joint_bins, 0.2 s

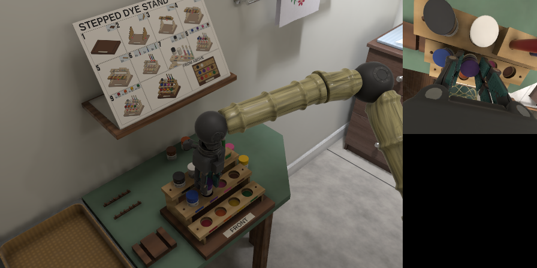R joints 138 35 58 100 -60 -82 -108, 730 -144 145, 12 -4 -99, -33 -94 0, 35. Torso joints 321. Base. Camera 315 522 976, 42 -65 -63, -86 -51 -4

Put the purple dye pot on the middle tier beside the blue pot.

127 128 128 128 129 128 128 71 128 128 128 128
